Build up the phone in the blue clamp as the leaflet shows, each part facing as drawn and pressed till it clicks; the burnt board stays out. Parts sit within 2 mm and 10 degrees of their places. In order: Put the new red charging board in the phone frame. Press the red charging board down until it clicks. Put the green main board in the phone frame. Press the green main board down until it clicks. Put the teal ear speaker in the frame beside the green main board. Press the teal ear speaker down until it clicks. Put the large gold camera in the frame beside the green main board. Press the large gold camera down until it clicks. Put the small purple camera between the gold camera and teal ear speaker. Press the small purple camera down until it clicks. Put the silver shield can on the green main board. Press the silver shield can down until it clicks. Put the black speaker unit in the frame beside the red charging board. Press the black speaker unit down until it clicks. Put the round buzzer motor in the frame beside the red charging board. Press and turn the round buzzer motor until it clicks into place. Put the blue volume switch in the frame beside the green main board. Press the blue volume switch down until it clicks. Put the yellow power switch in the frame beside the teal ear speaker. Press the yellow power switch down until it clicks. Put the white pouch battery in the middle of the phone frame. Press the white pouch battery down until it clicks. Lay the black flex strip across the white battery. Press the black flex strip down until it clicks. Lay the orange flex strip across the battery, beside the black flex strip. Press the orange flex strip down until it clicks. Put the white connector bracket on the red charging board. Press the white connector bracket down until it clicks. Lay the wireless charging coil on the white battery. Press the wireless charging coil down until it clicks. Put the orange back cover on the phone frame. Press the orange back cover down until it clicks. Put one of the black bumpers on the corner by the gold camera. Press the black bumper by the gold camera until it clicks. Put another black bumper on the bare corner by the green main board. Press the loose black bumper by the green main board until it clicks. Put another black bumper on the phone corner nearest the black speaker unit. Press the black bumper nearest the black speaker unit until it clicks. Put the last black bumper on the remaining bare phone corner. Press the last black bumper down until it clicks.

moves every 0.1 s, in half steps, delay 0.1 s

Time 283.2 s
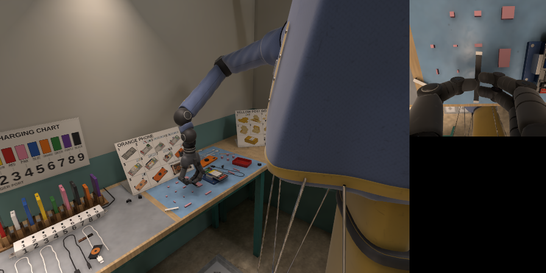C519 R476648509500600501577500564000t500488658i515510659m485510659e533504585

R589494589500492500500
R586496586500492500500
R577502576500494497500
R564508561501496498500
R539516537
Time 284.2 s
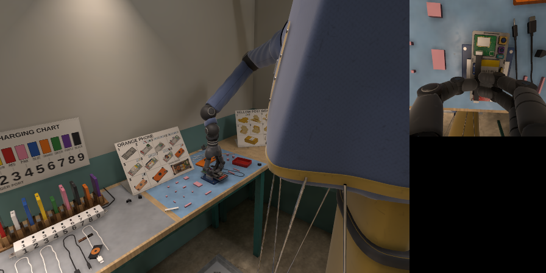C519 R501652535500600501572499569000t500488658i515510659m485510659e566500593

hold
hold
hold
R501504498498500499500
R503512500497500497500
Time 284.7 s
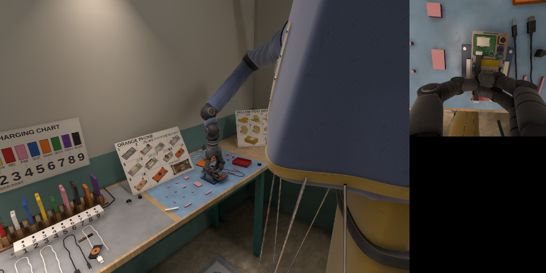C519 R501652535500600500572499569000t500488658i515510659m485510659e566500593

hold
hold
hold
R503500497t500502499i500499500
R503502497
R501502496
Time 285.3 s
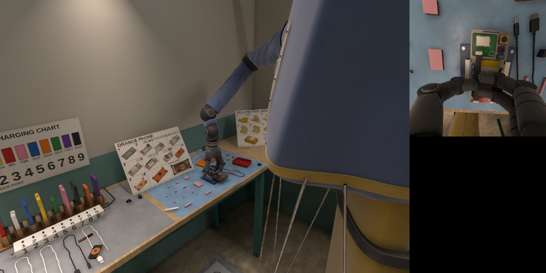C519 R502654535501600499572500569000t500488658i515510660m485510660e565501593

R501500496i500498499e497498500
R503500497e497496500
Rt500501500i500499500
hold
hold
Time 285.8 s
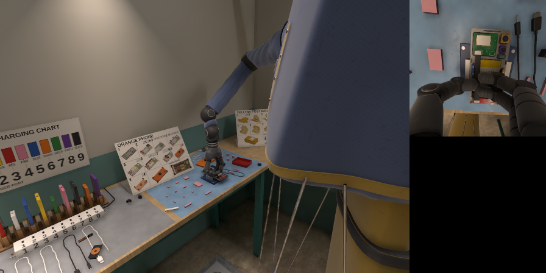C519 R501655535501600499572500569000t500488658i515510660m485511660e564501593

R501502498m500499500
R501508498
R501512498
R501516498
hold
hold
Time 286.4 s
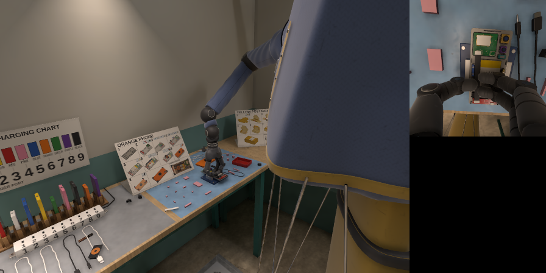C519 R501655535501600499572500569000t500488657i515510659m485511659e564501593

R503508497
R503502497
R503500497
R503498497
hold
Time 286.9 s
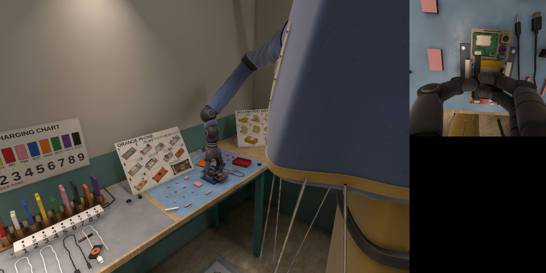C519 R501655535501600499572500569000t500488658i515510660m485511660e564501593

hold
R503496497
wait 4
Rt500497500i500503500m500503500
Rt500489500i500512500m500511500
Rt500482501i500519500m500517500
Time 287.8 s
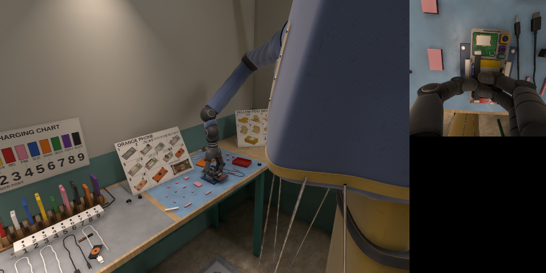C519 R502655535501600499572500569002t500487658i515511660m485512660e564501593

Rt500483501i500517500m500517500
Rt500490501i500511500
hold
hold
Rt500500499
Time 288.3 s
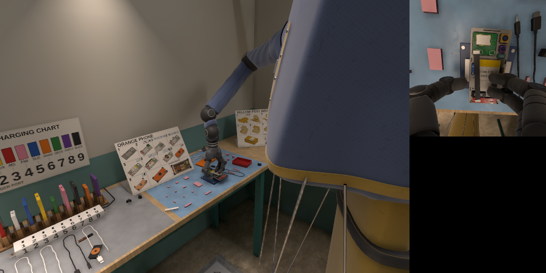C519 R502655535501600499572500569040t500468659i515530660m485530660e564501593

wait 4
R501494498
R503488503
R514488515
R526494528502502501500
R526498528
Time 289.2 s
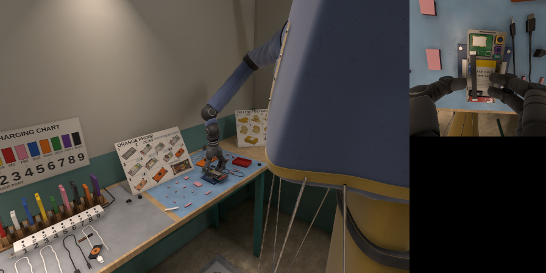C519 R504653538501600500573499569040t500468658i515530660m485531660e569500594

R518500519502500501500
R508500507
R503500500502500501500
R501498498
hold
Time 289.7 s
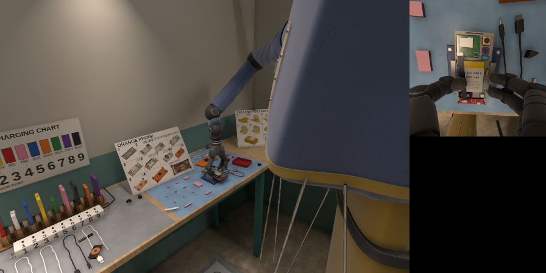C519 R506654541500600500573500569040t500468658i515530660m485531660e573499594

hold
hold
R500498497
R500502497
hold
hold
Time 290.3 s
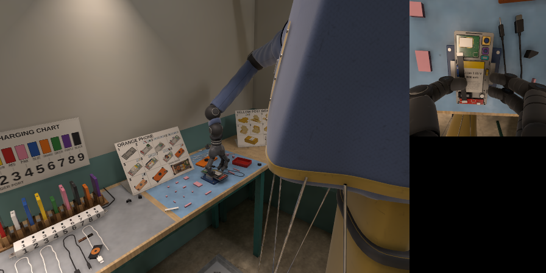C519 R506654541500600500573500569040t500468658i515530660m485531660e573499594

hold
hold
Rt500500501
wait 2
R504500495500510500500
R505502494500520500500
R505500494500516500500t500499501
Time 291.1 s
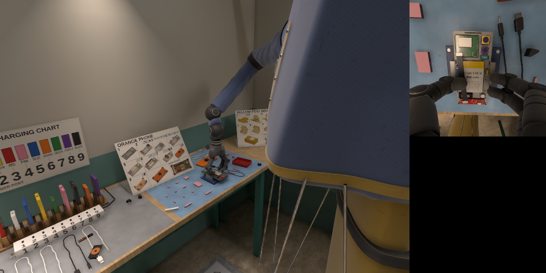C519 R506654541500600500577500564040t500468658i515530660m485531660e574500594

hold
R501500498501502498500
hold
R500500497
hold
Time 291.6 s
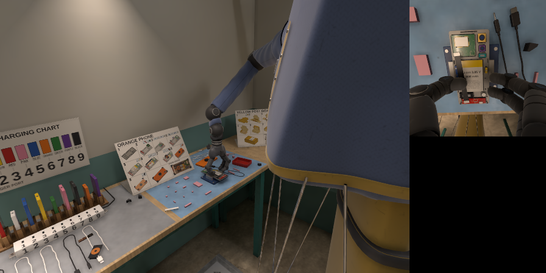C519 R507654541500600500579500561040t500468658i515530660m485531660e574500594

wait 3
Rt500499502
hold
hold
R504500495501510498500
R505500494501518498500
R502500494500514500500
R501500496500506500500
hold
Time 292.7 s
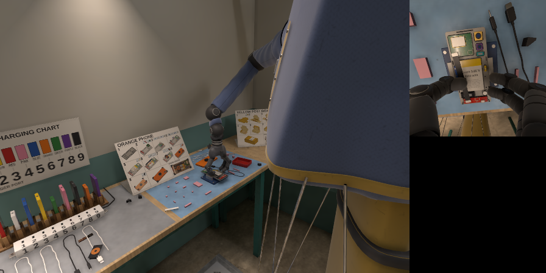C519 R507654540500600500584500554040t500468659i515530660m485531660e574500594

hold
Rt500498501
hold
hold
R501500496501508498500
R502498494501516498500
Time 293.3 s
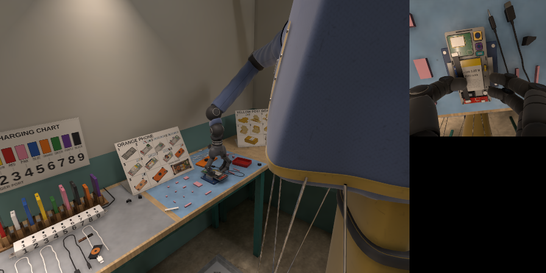C519 R507654540500600500585500552040t500468659i515530660m485531660e574500594

R502498494
R503500497500506500500
hold
hold
hold
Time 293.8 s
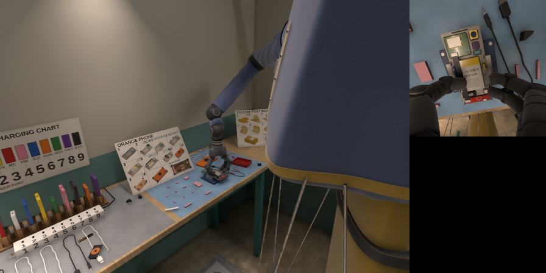C519 R508654540500600500588500547041t500467659i515530660m485531660e575500594

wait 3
R500504497t500500501
R500510497
R503514497501500498500t500500501e481504497
R504518498
Rt500498502
Rt500498503
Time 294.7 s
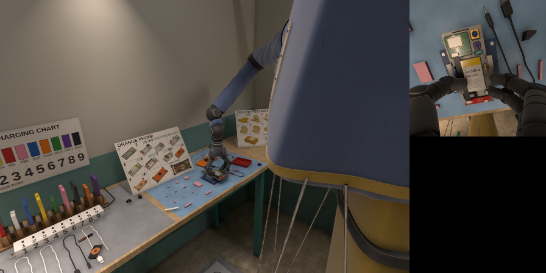C519 R507655539499600500588501547039t500469656i515530660m485531659e574500594

R504506498t500498504
R504498498t500498505m500500502
R504488498
R504480498t500497504
R500484497m500499499
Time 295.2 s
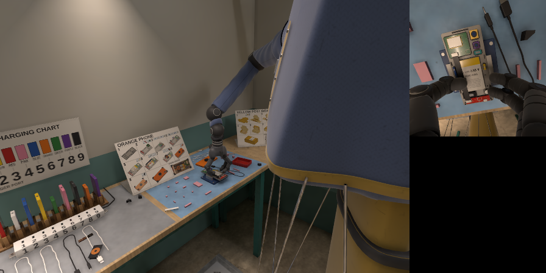C519 R508654540500600500588500547041t500467660i515530660m485531661e575499594

Rt500501499
Rt500502497
hold
hold
hold
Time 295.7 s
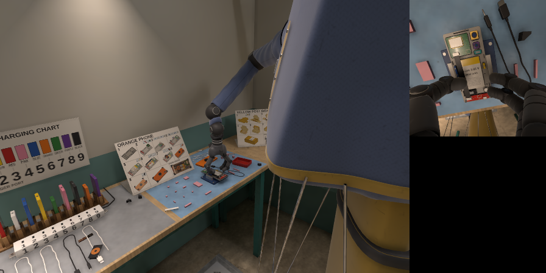C519 R507653540500600500588500547040t500468658i515530660m485530660e574499594

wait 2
R502488507t500508500i500492500m500492500
R506482521500502500500t500512500i500488500m500488500
R508482542500514500500i500488500m500488500
R511488563502528501500t500508500i500495500m500495500
R514490581500544500500t500501500
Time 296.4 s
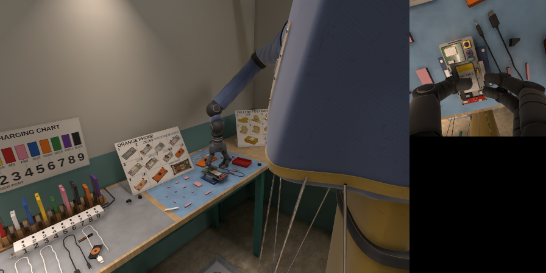C519 R509650548500600500593500538016t500480659i515519660m485518660e582497595

R516492594500558500500t500496500i500499500m500499500
R515494598500570500500t500499500i500497500m500498500
R516494597500576500500i500499500m500499500
R515492598503580500500t500502500i500499500m500499500e535488499
R516492597503580500500e528490498
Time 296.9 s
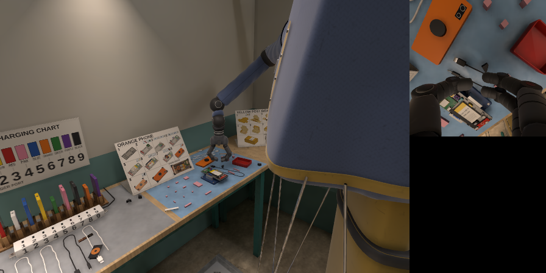C519 R512649574500600500597500477015t500480659i515517660m485517660e595494594

R515492598500580500500t500501500i500499500m500499500e525492498
R518494598500580500500t500502500
R515494598503578500500
R516494600503580500500t500502500
R516492597500578500500t500501499i500499500m500499500
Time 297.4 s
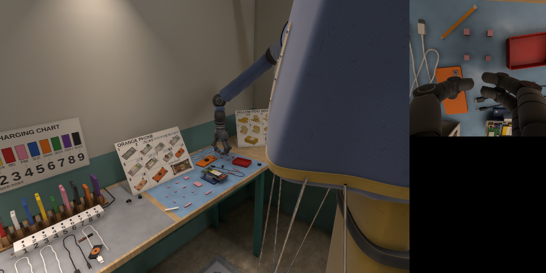C519 R516648600501600500557499418012t500482659i515516660m485516660e601493594

R515492598500580500500t500501500
R516500597501576498500
R514510590503566500500
R510526567503552500500e469512502
R508540542503538500500m500501500e460516503
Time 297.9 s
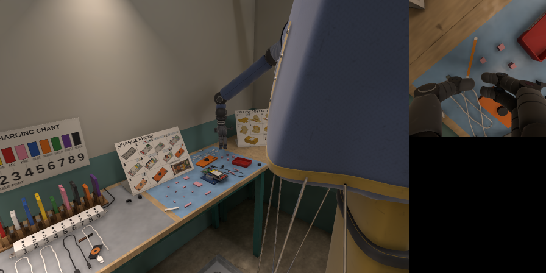C519 R520651624501600499498499400010t500483659i515516660m485515660e598494594

R503540518502520501500
R505530504
R503514497
hold
hold
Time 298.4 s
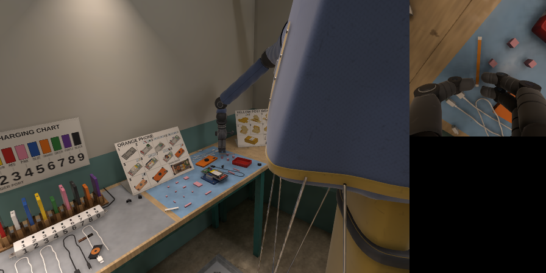C519 R520658627500600499489499401011t500483659i515516660m485516660e594496594

hold
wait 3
R501498498
R501502498
R498506499501498498500
R498508499
